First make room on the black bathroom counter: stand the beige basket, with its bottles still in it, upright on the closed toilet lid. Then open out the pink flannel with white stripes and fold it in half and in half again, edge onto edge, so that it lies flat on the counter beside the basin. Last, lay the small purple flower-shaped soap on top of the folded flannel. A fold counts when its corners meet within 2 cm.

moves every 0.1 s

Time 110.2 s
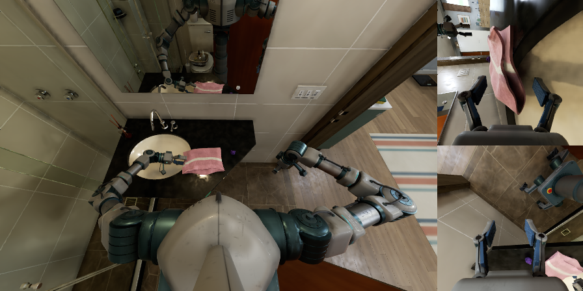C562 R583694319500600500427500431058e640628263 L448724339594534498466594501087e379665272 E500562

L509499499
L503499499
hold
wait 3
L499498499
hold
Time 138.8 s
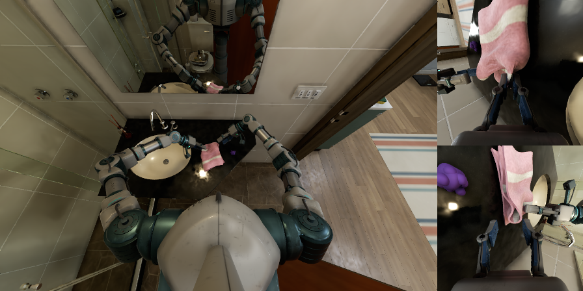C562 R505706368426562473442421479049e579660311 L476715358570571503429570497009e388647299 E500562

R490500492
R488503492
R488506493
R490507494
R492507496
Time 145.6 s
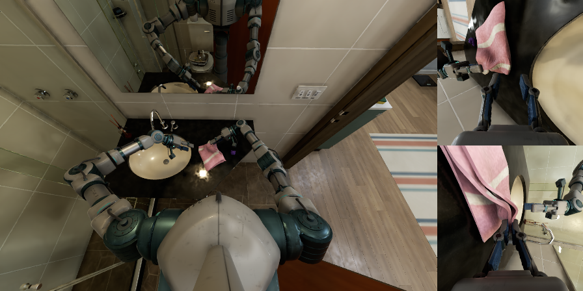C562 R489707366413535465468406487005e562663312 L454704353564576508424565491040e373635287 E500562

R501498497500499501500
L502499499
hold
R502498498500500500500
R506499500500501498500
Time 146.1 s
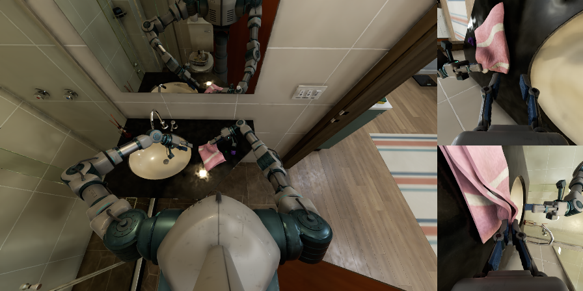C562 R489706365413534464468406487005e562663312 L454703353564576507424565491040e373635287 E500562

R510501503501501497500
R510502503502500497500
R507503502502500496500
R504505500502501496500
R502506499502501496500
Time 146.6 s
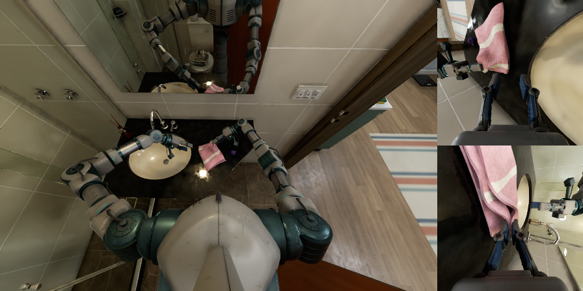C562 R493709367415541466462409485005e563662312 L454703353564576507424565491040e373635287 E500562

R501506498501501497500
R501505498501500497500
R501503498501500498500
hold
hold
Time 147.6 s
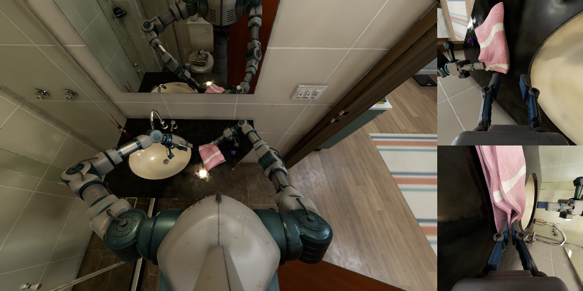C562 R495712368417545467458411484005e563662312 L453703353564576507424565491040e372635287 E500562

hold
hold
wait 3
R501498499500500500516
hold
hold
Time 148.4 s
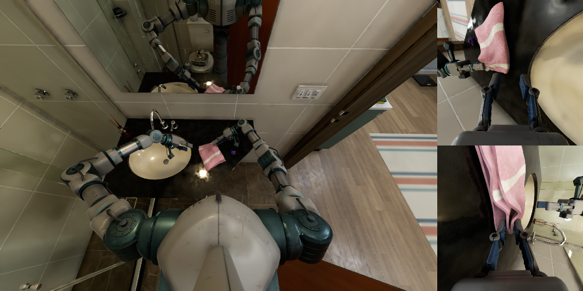C562 R494712368417545467458411484021e562662313 L453703353564576507424565491040e373635287 E500562

hold
hold
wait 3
R509495500
R517491503500500500504
R521482506e510488506
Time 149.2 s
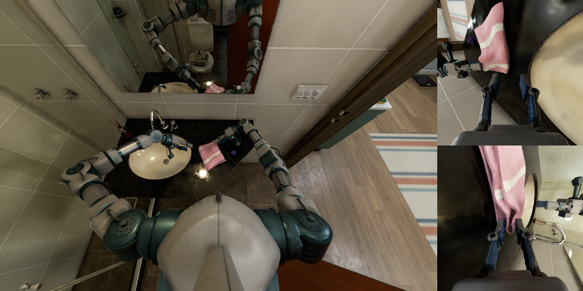C562 R498711369417545467458411484022e564661313 L454703353564576507424565491040e373635287 E500562

R520474505501500499511 L501498498500500501500
R520468501503499496500 L497496496500502502500
R520469496506499494505 L494493492500504504500
R518480491509499491500 L491490490500505506500
R515492487510498488504 L489490488500506507500
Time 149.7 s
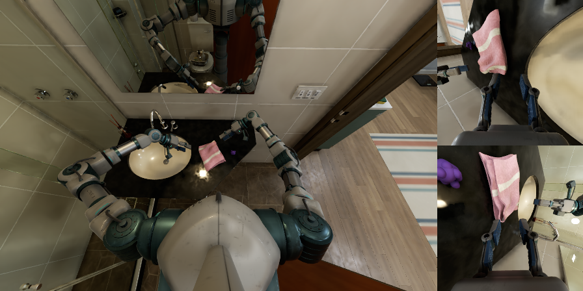C562 R508698370422556471449417476037e582659311 L450701350560580504420560495040e371633286 E500562

R514497486510497487500 L488490487500506507500
R514498486511498487505 L488489488501506508500
R515498487511498487500 L488489488500507508500
R515497487511498487504 L489489488500507507500
R515497487511498487500e519488497 L488489488500507507500
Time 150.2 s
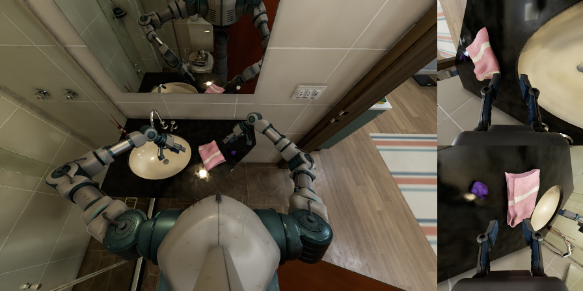C562 R516697363441579483432440458051e596656307 L443696344549587498413549506040e368628283 E500562

R515498487510497487504 L488489487500507508500
R515497488510497487500 L488489487500506508500
R515498487510498487503 L488489488500506508500
R512499488509497486500 L490490488500506507500
R508501490507495485500 L491491489501506507500
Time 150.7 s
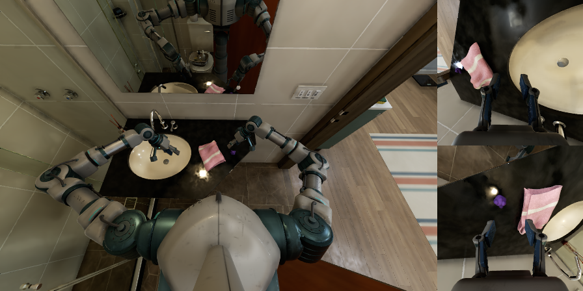C562 R523697356464593498422469446058e604650305 L436691338535593494408536517040e366624281 E500562

R504503493504493485500 L492493490501505507500
R500505495502492485500 L493494491501504507500
R499506495501492485500 L494495492501504506500
R499505495501493485500 L494495492501504506500
R499503496500495488500 L495496493501503505500
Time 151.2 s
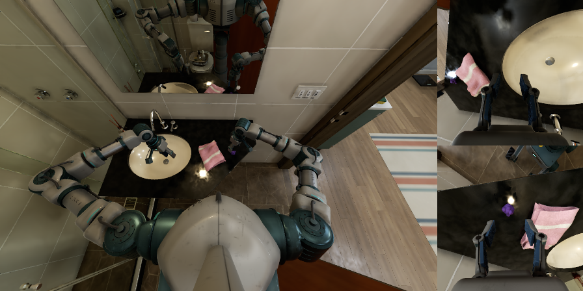C562 R523700353492600500425494434058e596647311 L431688334523597494406524526040e365622278 E500562

R500501497500496492500 L497496495501502503500
R501501498500498496500 L500497496
hold
hold
hold
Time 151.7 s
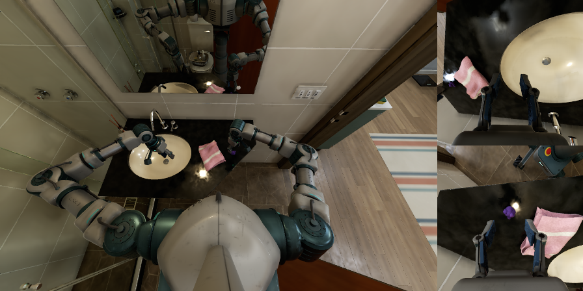C562 R523701353500600500427500431058e594647313 L431687333520598494406521528040e364621278 E500562

hold
hold
hold
R501499500
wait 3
R496499500501495500500
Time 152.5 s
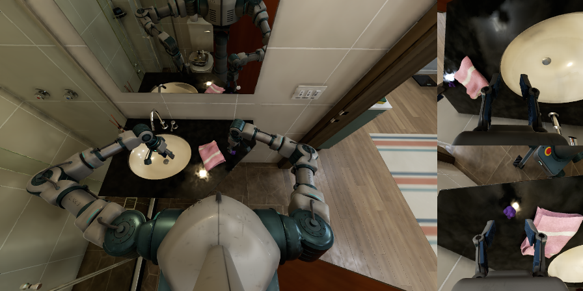C562 R523701354500600500428500431058e593647313 L431687333520598494406521528040e365621278 E500562

R491499502500489500497
R487499504500485500500
R485500505500483500500
R484500505500482500500
R484499505500482500496
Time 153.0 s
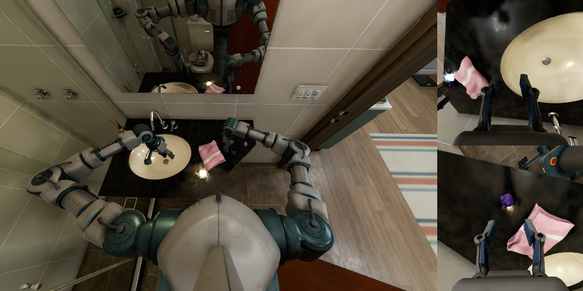C562 R515702356500600499452500412053e586646317 L431687333520598494406521528040e365621278 E500562

R484499505500482500500
R484500505500481501500
R484500505501481501500
R484499505501482500496
R484499506500482500500e480493507
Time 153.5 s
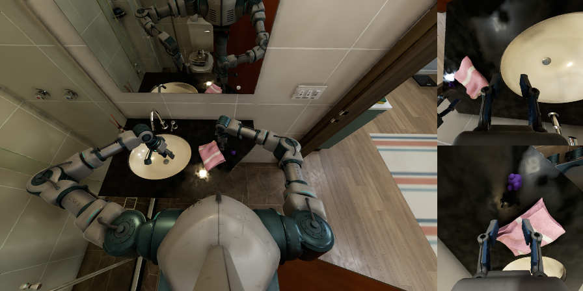C562 R505703360500600500486500401047e577644320 L431687333520598494406521528040e365621278 E500562

R484499506500482500500
R484499505500482501497
R484499505500482501495
R484499505501482500500
R484500505501482500500
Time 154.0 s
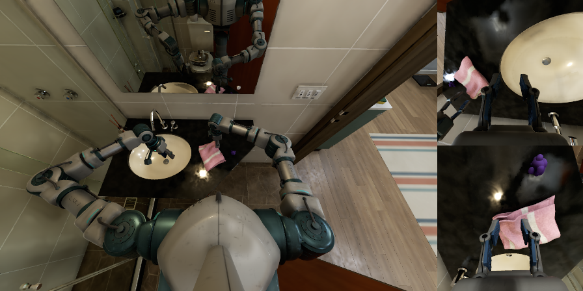C562 R496703364500600500521500402042e566642323 L431687332520598494406521528040e365621278 E500562

R485503504500482501500
R487508504500484501500
R492514502501490500500
R498518500501497500497
R501519499500500500497
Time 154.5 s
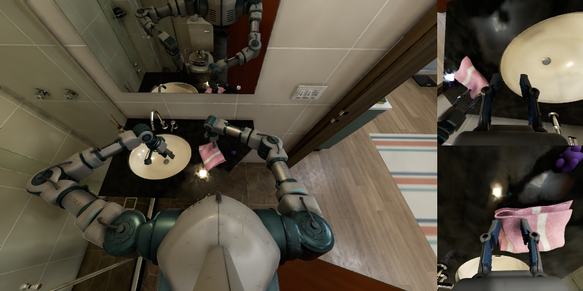C562 R491711365500600500540500408039e558644322 L431687332521598494406521528040e365621278 E500562

R502516499500500500500
R501509498
hold
hold
hold
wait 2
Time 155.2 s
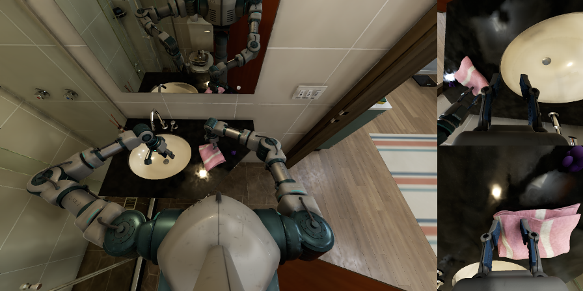C562 R491714366500600500540500408039e557646321 L431687333520598494406521528040e365621278 E500562

R501489499
R502480497
R508479487500499501500
R515484477500497500500e526494501
R518493473500497500500 L502498499500500501500
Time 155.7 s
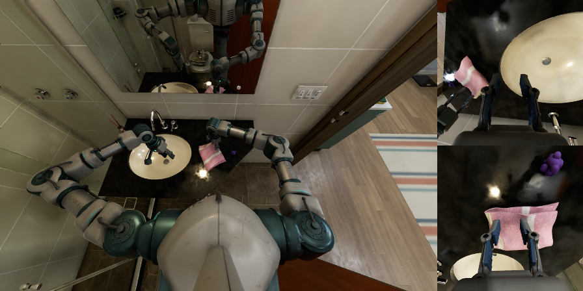C562 R495707359500600500543500410039e565643322 L431687332520598494406521528040e365621278 E500562

R517503473500497500500
R511510482
R505513493
R501514498
R500512499
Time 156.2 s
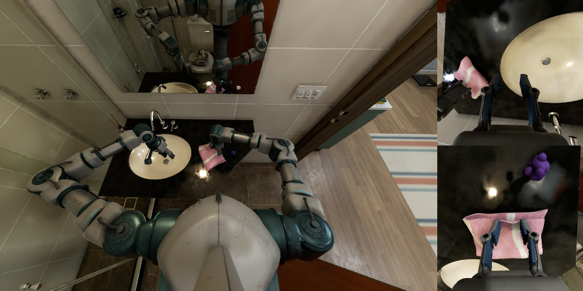C562 R498713353500600500544500410039e571647320 L431687333520598494406521528040e365621278 E500562

R501506499500500500497
R501501499500500500508
hold
hold
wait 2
R501488499500501500500
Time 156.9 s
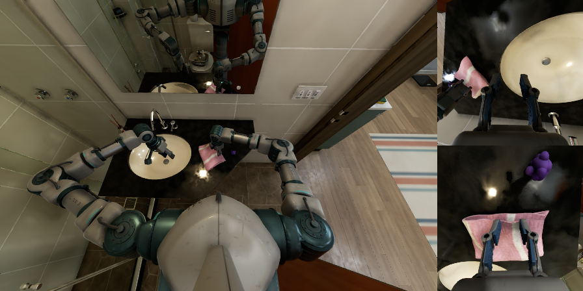C562 R498714353500600500544500410037e571647320 L431687333520598494406521528040e365621279 E500562

R502475499500503500503
R504469499500507500500
R507470499500511500503
R512482499500514500500
R516494499500516500503
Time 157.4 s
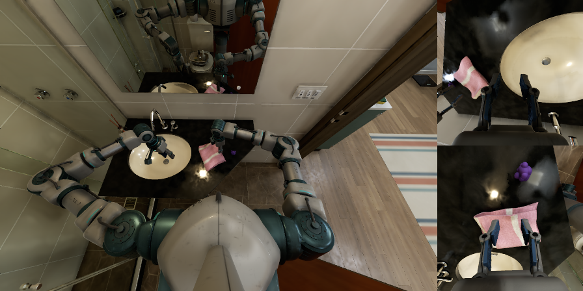C562 R501702353500600500530500404043e575643321 L431687333520598494406521528040e365621278 E500562

R518499499500518500500
R518500499500518500503e512500497
R517500499500518500500
R517499499500518500503
R517499498500518500500
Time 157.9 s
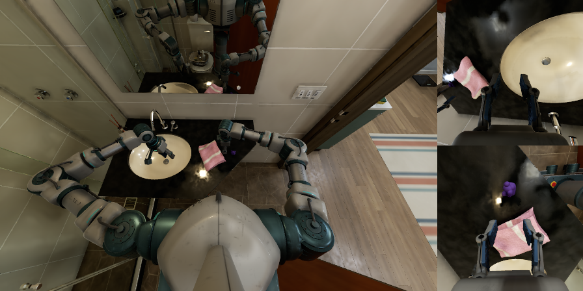C562 R510702353500600500495500400052e583644319 L431687333520598494406521528040e365621278 E500562

R518500499500518500503
R518500499500517500500
R517499499500517500503
R517499499500518500500
R516500499500517500500
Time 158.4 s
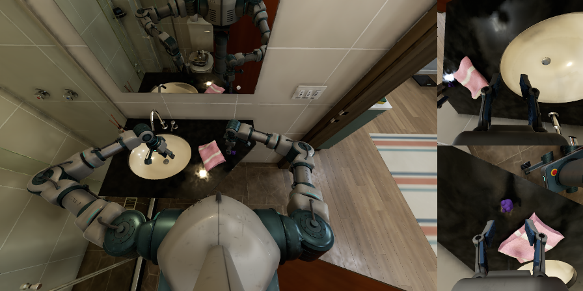C562 R519702353500600500462500408059e591645315 L431687333520598494406521528040e365621278 E500562

R514500499500514500500
R510499498500510500500
hold
hold
hold
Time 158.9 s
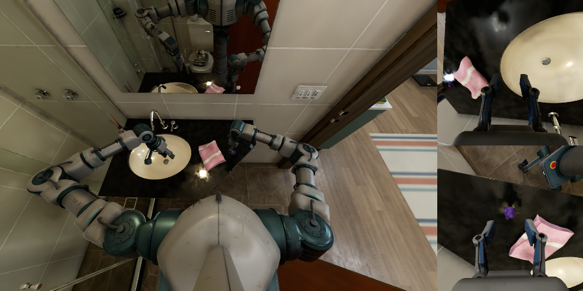C562 R523703353500600500448500415059e594646313 L431687333520598494406521528040e365621278 E500562

R502509499
R503520498
R503525498
R502524498
R502520499
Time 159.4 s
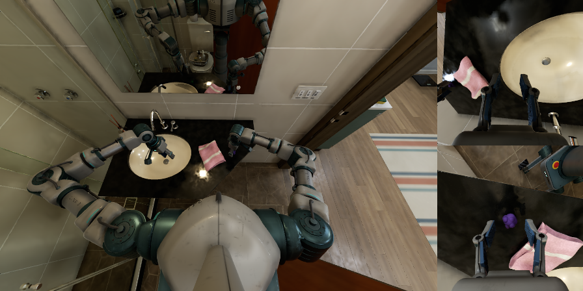C562 R524713353500600500448499415059e593651312 L431687333520598494406521528040e365621278 E500562

R501515498e496504500
R501507499
R501500499
hold
hold
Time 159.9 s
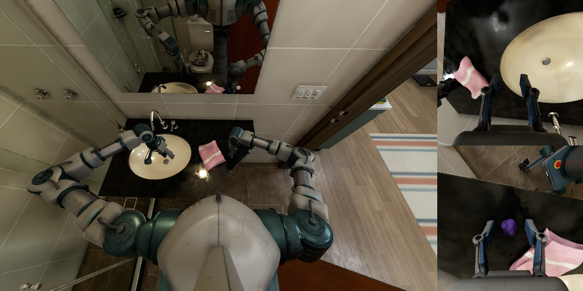C562 R524717353500600500448500415058e592652311 L431687333520598494406521528040e365621278 E500562

R501498499500500500461
hold
hold
R501499499
hold
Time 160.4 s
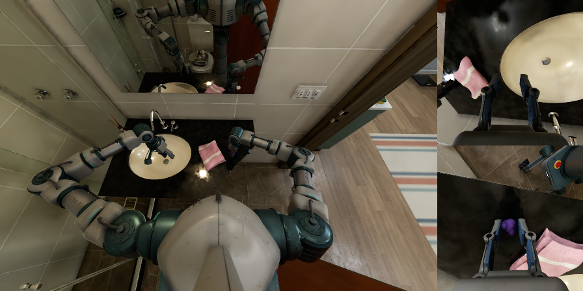C562 R524717353500600500448500415031e592652311 L431687333520598494406521528040e365621278 E500562

hold
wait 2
R501485499
R498471499
R486467498
R472470497
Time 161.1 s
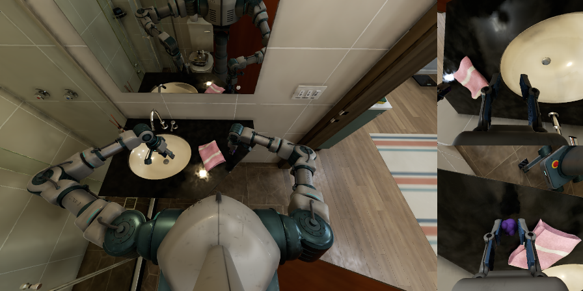C562 R521708353499600500448500415031e591648313 L431687333520598494406521528040e364621278 E500562

R459481496
R451493496
R448498495
R450500495
R463508496e465502504
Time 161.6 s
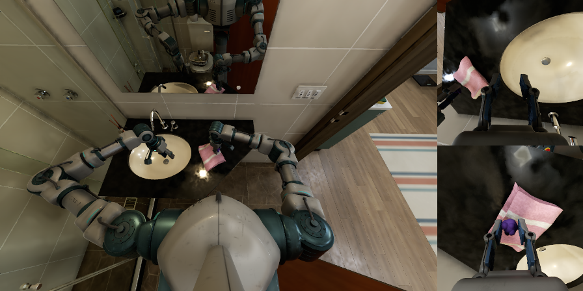C562 R495704351500600499448499415031e569649319 L431687333520598494406521528040e365621278 E500562

R478516497
R491519498
R500517498501500501500
R503509499
R502502499
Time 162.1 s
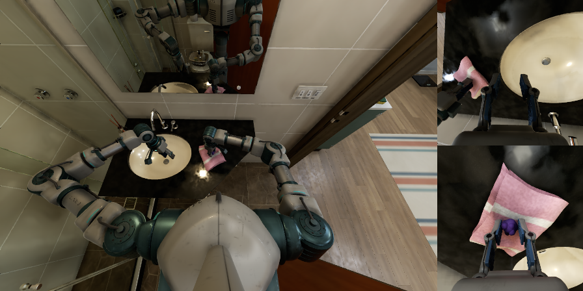C562 R489712350500600500448500415031e564652319 L431687333520598494406521528040e365621278 E500562

hold
hold
R501498499500500500521
hold
hold
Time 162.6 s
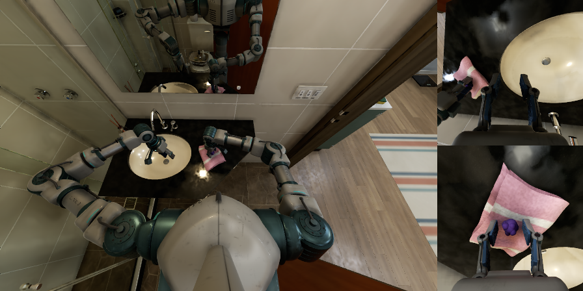C562 R489712350500600500448500415052e564652319 L431687333520598494406521528040e365621278 E500562

hold
hold
hold
hold
R501485499
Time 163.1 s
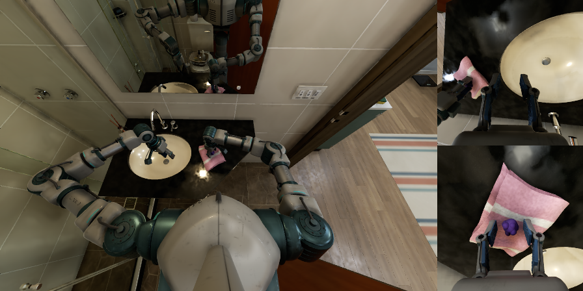C562 R489712350500600500448500415052e564652319 L431687333520598494406521528040e365621278 E500562

R502472498
R507464497500501500500
R514462495500502500500
R528468491500504500500
R541476487500505500500
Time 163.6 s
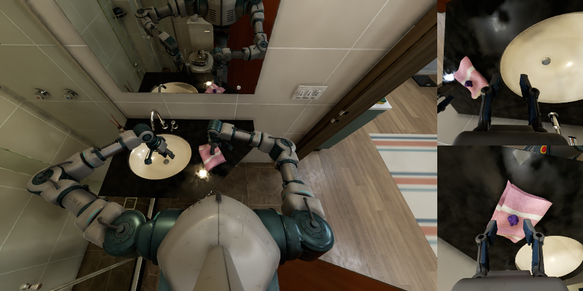C562 R498694348500600501444500417052e573646320 L431687333520598494406521528040e366621278 E500562

R548481484499506500500e544494492
R550483484499506499500e544492490
R550483484499506499500e543492487
R547484484499506500500e541493484
R539487487499505500500
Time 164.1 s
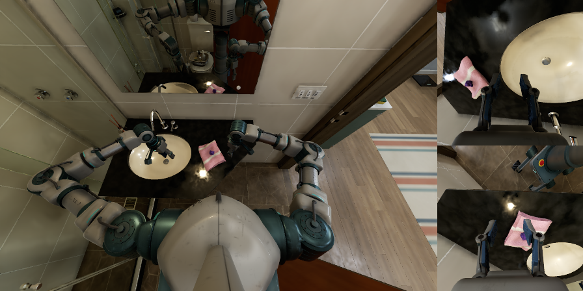C562 R523686340499600501436500424052e597642313 L431687333520598494406521528040e365621278 E500562

R528491490499504499500
R515495494
hold
hold
hold
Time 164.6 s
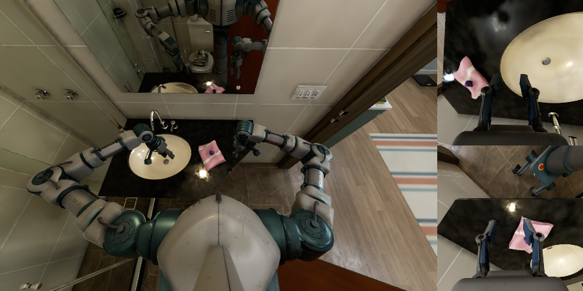C562 R528684338500600500434500425052e603641310 L431687333520598494406521528040e365621278 E500562

hold
hold
hold
hold
hold
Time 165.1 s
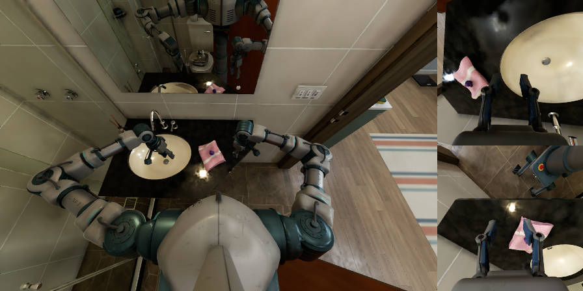C562 R528684338500600500434500425052e603641310 L431687333520598494406521528040e365621278 E500562

hold
hold
hold
hold
hold
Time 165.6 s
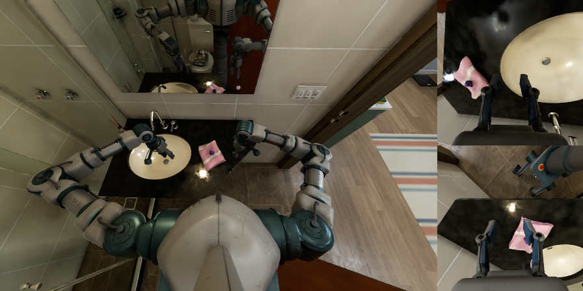C562 R528684338500600500434500425052e603641310 L431687333520598494406521528040e365621278 E500562

done
